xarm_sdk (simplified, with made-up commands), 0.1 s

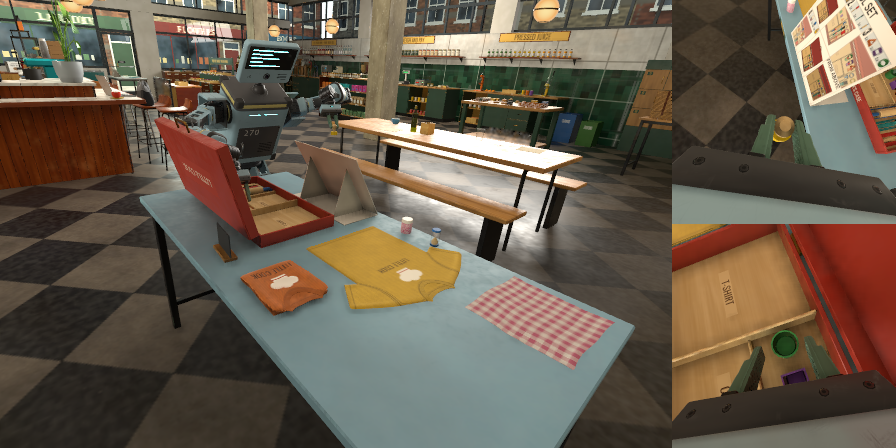R 739 -419 70, 60 -7 -79, -11 -99 1, 56. L 514 238 290, 64 -22 -74, -33 -94 0, 25. Base. Camera 2024 -978 588, -70 58 -41, 63 78 4
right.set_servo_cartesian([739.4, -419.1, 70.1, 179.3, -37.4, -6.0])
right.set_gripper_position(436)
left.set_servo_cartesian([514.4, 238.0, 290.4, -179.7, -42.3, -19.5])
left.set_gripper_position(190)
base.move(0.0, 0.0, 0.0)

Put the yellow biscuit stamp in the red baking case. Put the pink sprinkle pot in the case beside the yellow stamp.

right.set_servo_cartesian([718.0, -414.4, 89.0, 179.3, -35.3, -5.7])
right.set_gripper_position(458)
left.set_servo_cartesian([514.4, 238.1, 290.3, -179.7, -42.2, -19.5])
left.set_gripper_position(85)
base.move(0.0, -0.2, 0.0)
